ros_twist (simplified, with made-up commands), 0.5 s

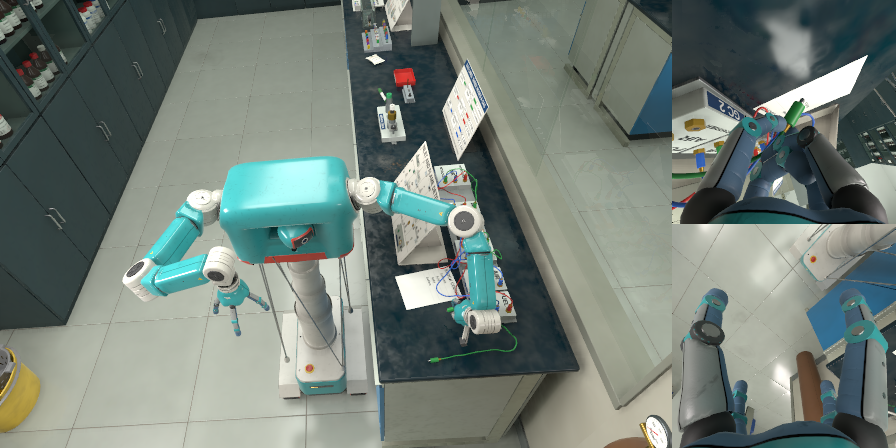R 401 -120 1176, 0 0 -100, 0 100 0, 126, tips 0 -73 123, 72 0 123, 0 72 123, -72 0 123. L 303 537 929, -65 -14 -75, 42 -89 -19, 0, tips 0 -18 96, 6 0 122, 0 17 68, -10 0 123. Base. Camera 1050 222 2226, -67 -5 -74, 3 100 -8

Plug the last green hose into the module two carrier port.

right_twist: {linear: {x: 0.000, y: 0.000, z: 0.000}, angular: {x: 0.00, y: 0.00, z: 0.00}}
right_gripper: {position: 0.126}
right_thumb: {thumb_x: 0.000, thumb_y: 0.000, thumb_z: 0.000}
right_index: {index_x: 0.000, index_y: 0.000, index_z: 0.000}
right_middle: {middle_x: 0.000, middle_y: 0.000, middle_z: 0.000}
right_ring: {ring_x: 0.000, ring_y: 0.000, ring_z: 0.000}
left_twist: {linear: {x: 0.032, y: 0.088, z: 0.099}, angular: {x: 0.99, y: 0.01, z: 0.21}}
left_gripper: {position: 0.000}
left_thumb: {thumb_x: 0.000, thumb_y: 0.000, thumb_z: 0.000}
left_index: {index_x: 0.000, index_y: 0.000, index_z: 0.000}
left_middle: {middle_x: 0.000, middle_y: 0.000, middle_z: 0.000}
left_ring: {ring_x: 0.000, ring_y: 0.000, ring_z: 0.000}
cmd_vel: {linear: {x: 0.000, y: 0.000}, angular: {z: 0.000}}
